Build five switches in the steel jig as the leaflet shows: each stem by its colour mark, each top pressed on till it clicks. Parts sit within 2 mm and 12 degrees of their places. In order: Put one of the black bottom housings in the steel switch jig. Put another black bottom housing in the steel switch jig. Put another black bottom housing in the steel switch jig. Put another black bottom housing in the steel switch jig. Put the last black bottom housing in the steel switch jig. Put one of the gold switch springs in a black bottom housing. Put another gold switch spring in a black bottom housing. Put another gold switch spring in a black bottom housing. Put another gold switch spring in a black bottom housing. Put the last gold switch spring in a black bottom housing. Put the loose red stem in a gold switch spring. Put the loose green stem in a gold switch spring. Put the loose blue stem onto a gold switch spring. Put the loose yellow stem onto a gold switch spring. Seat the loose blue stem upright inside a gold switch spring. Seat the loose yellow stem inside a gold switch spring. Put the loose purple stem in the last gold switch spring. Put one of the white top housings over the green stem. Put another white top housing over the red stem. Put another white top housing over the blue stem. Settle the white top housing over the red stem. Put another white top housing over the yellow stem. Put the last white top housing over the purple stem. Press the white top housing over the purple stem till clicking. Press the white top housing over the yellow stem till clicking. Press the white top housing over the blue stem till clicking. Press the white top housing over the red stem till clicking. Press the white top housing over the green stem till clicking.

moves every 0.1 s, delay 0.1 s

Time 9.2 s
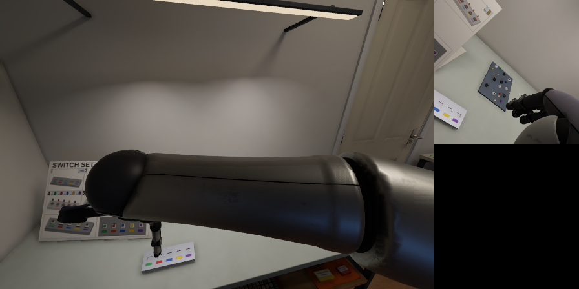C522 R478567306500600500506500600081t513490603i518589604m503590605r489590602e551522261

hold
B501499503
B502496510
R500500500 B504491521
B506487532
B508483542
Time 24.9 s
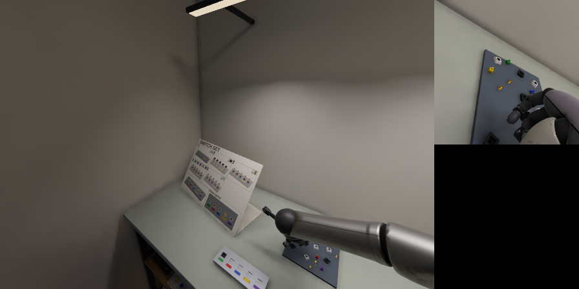C522 R572631347494599513593501538021t514516591i514563591m505536562r491534555e587554274

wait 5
R498499499
hold
hold
hold
R498503500t500505500i500496500
R498507500500499500500i500495500
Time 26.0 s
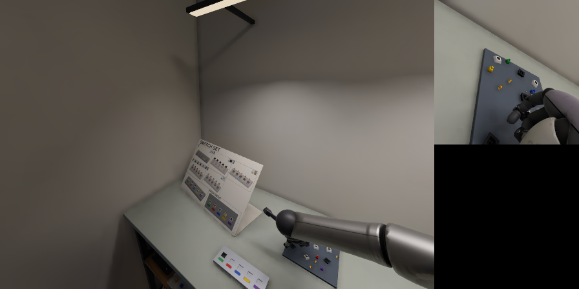C522 R572632347494599513593500538021t514516591i514563591m505536562r491534555e587554274

R499510499
R499510499i501495500
R499507499t500502500i500495500
R499504500i501495500
Rt501503500i501495500
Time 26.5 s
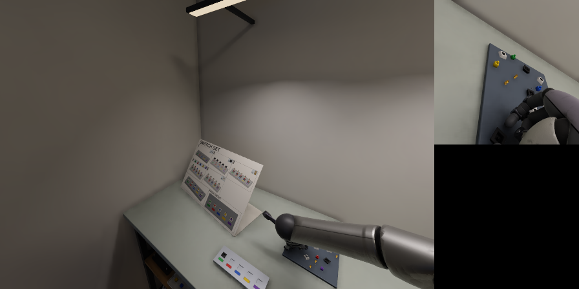C522 R572636347494599513592501538012t514521591i514556591m505536562r491534555e587556275

Rt501503500i501495500
Rt500503499i500495500
R499499499t500503499i500495500
Rt500503500i500495500
Rt500500499i500499499
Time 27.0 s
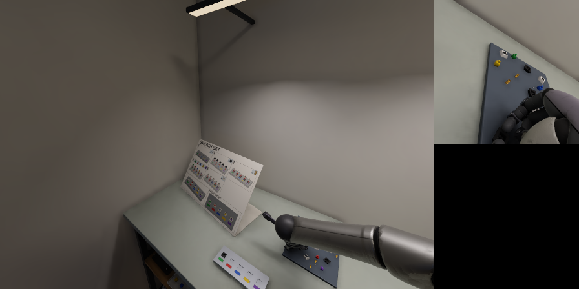C522 R572636347494599513592501538005t514525590i515549592m505536562r491534555e587556275

Rm500500498r500500499
Rt500501499r500500498
Rt500502500i500499500m500500497
R499498499r500500498
R499494499m500500498
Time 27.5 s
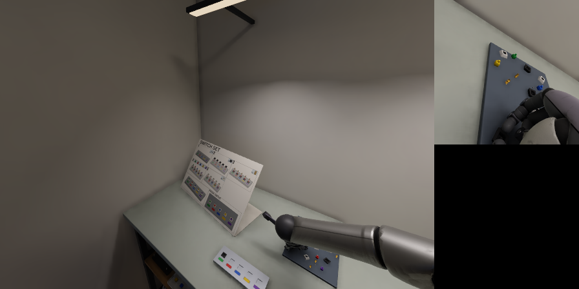C522 R572636347494599513592501538005t514525590i515549591m505537560r491534553e587556275

R498488499
R491481498500498499500
R480477496500496499500
R463480492500492500500e494490499
R449485488500488500500
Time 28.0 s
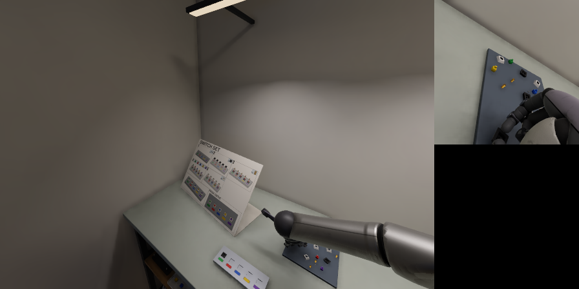C522 R569631346494599512592500540005t514525591i515549592m505537558r492534552e586553274

R440492486500485500500
R435496485500483500500
R433498485500483500500e477492512
R433499485500483500500e475495513
R434501485500483500500e473497514
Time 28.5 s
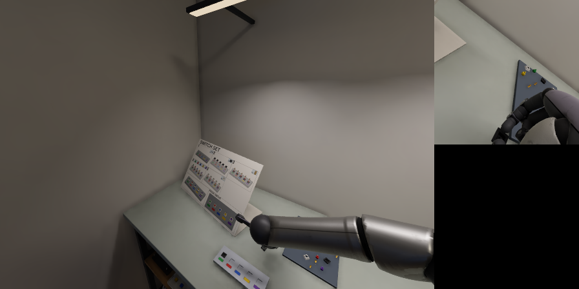C522 R545627341492599511581500559005t514525591i515549592m505537558r492534552e579548277

R436503485500483500500e470498514
R444507487500485500500e472500514
R455512489500488501500
R472514493
R486514496
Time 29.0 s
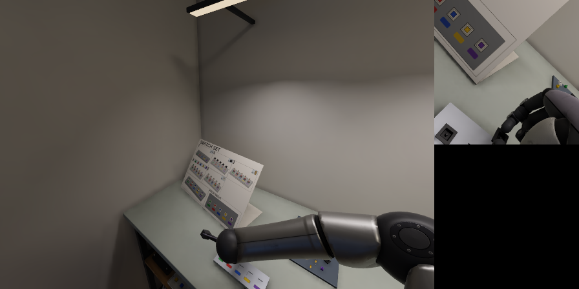C522 R520629334490599509565500576005t514525591i515549592m505537558r492534552e567548283

R495509498500499500500
hold
R499501500
hold
hold
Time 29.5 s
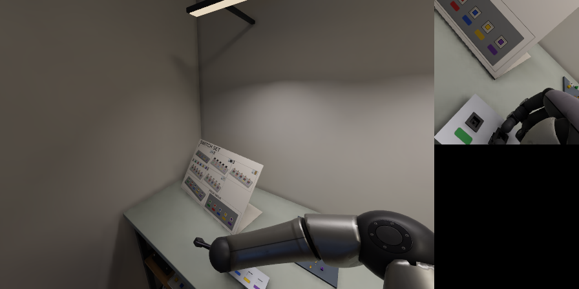C522 R516633334489599509563500578005t514525591i515549592m505537558r492534552e564549285

hold
hold
hold
R500500499
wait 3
R500501499
R501502499500499500500
R501503499
R500503499
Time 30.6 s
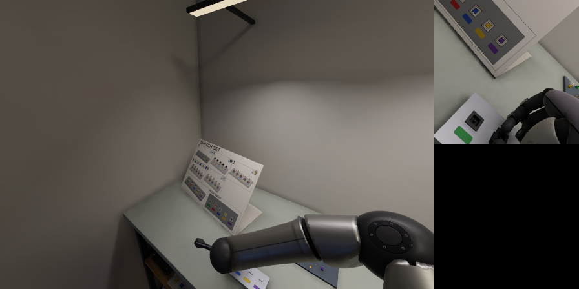C522 R516634333489599509562500578005t514525591i515549592m505537558r492534552e564550285

R499503499
R499503499
hold
hold
hold
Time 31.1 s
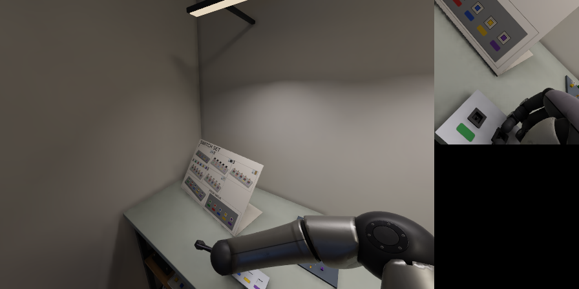C522 R516636333489599509562500578005t514525591i515549592m505537558r492534552e564550285

hold
R500499500499500499500t500501500i500499500
Rt500499500i500501500
R499498500499500499500t500498500i500502500
R500494499t500496500i500504500
R501488500501500501500t500493500i499509500m500500501r500500501
R509483502t499492500i498512500m500500502r500500502
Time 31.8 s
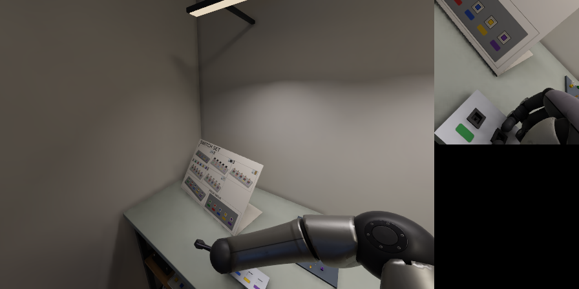C522 R516635333490599507562500578008t514523591i515550592m505537558r492534552e564550285

R520480506t499495500m500500503
R537483512501501500500m500500503r500500502e530496484
R550487516500503500500e536501482
R558493519500505500500e536505482
R561496520500506500500e533507483
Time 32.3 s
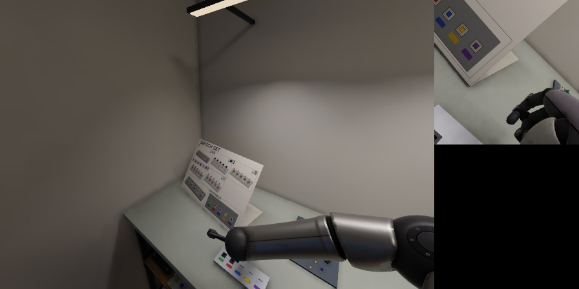C522 R527628337489599509563500577021t514516591i514562592m505536562r492534555e573548280

R562499521500507500500e530508484
R563499520500507499500e526509486
R563500520500508499500e523510487
R562499520500507499500e520511489
R562500520500507500500
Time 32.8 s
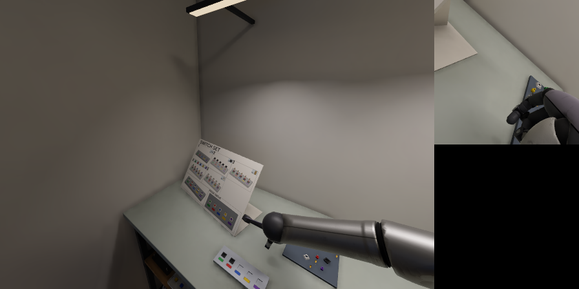C522 R555627347490599509571500571021t514516591i514562592m505536562r491534555e586551273

R562499521501507500500
R562499521501508500500
R562499520501508499500
R562500520500507499500e507516502
R561501520500506499500
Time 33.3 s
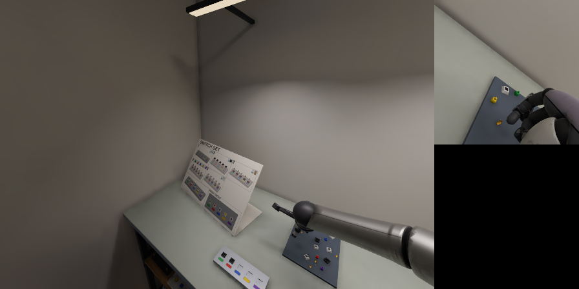C522 R582627356491599511578501562021t514516591i514562592m505536562r491534555e592556270

R557504518500504500500
R549506516501503500500
R535509511
R520510506
R509507503
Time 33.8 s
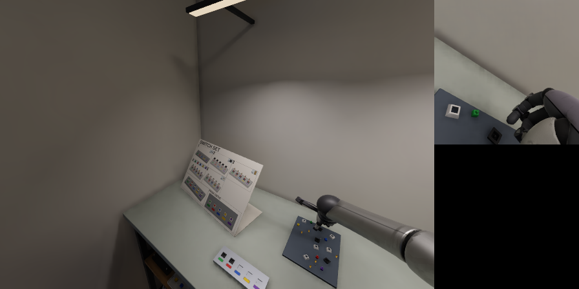C522 R605630364491599511582501557021t514516591i514562592m505536562r491534555e592563273

hold
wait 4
R498498499
hold
hold
hold
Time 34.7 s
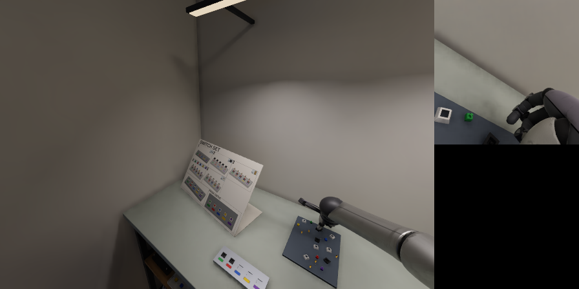C522 R607632365492599512582500557021t514516591i514562592m505536562r491534555e592565274

R499503499500499500500t501505500i501495500
R499507499
R499510499i501495500
R499510499500499500500t500503500i500495500
R499507499i500495500
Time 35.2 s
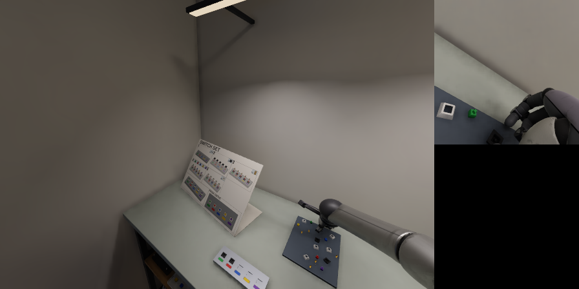C522 R607634365491599511581500558014t514521591i514557592m505536562r491534555e592566274

R499504499t500502500i500495500
R499501499t500502500i501495500
Rt501503500i501495500
Rt501504500i501494500
Rt500504500i500494500
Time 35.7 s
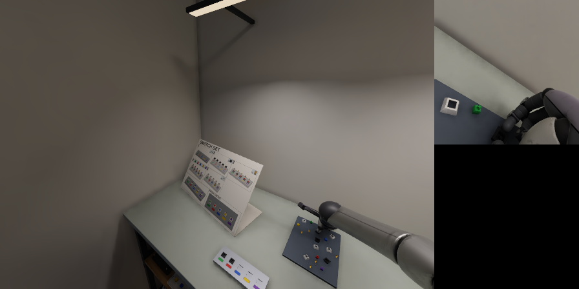C522 R607636365491599511581501559007t514524591i515550592m505536562r491534555e592567275

Rt500500499i500499499
Rt499500498i500499498m500500499r500500499
Rt500501498m500500498r500500498
Rt500503499i500498499m500500497
Ri500498500r500500498
